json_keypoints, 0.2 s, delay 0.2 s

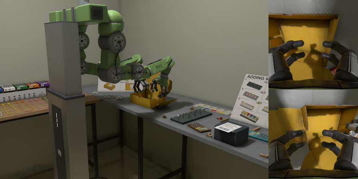R 540 -66 96, 1 39 -92, 0 92 39, 46, tips 19 -32 132, 18 30 131, -18 30 131, -18 -34 132. L 540 106 77, 0 -22 -98, -1 98 -22, 45, tips 18 30 130, 18 -31 131, -18 -30 130, -18 31 131. Base. Camera -642 -1294 510, 61 77 -22, 78 -62 -1
{"right": {"points": [539.2, -112.8, 206.6, 540.2, -96.2, 83.3, 539.9, -35.4, 109.2], "thumb": [18.7, -32.0, 131.6], "index": [18.4, 30.1, 130.7], "middle": [-18.4, 30.1, 130.7], "ring": [-18.4, -33.8, 132.2]}, "left": {"points": [540.7, 132.6, 193.8, 539.9, 138.0, 69.6, 540.4, 74.7, 83.8], "thumb": [18.1, 30.1, 130.4], "index": [18.4, -30.7, 130.6], "middle": [-18.4, -30.4, 130.5], "ring": [-18.4, 30.6, 131.2]}, "base": [0.0, 0.0, 0.000]}

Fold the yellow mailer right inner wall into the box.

{"right": {"points": [540.1, -231.3, 210.3, 540.1, -211.5, 87.4, 540.0, -151.7, 114.6], "thumb": [18.9, -31.6, 131.7], "index": [18.4, 30.3, 130.8], "middle": [-18.4, 30.3, 130.8], "ring": [-18.4, -30.3, 130.5]}, "left": {"points": [541.3, 133.8, 183.9, 540.2, 137.5, 59.3, 540.3, 72.2, 75.6], "thumb": [17.6, 32.3, 133.3], "index": [18.4, -30.5, 130.5], "middle": [-18.4, -30.2, 130.5], "ring": [-18.4, 30.8, 130.1]}}
